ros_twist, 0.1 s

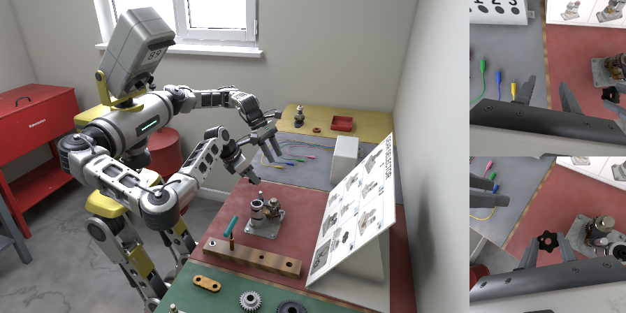R 432 96 96, 41 39 -82, 69 -72 0, 37. L 458 243 105, 53 -12 -84, -22 -98 1, 46. Camera 744 -724 680, -36 79 -50, 91 40 -3

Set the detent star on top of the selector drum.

right_twist: {linear: {x: 0.084, y: -0.158, z: 0.091}, angular: {x: 0.00, y: 0.01, z: 1.36}}
right_gripper: {position: 0.027}
left_twist: {linear: {x: 0.000, y: 0.000, z: 0.000}, angular: {x: 0.00, y: 0.00, z: 0.00}}
left_gripper: {position: 0.046}
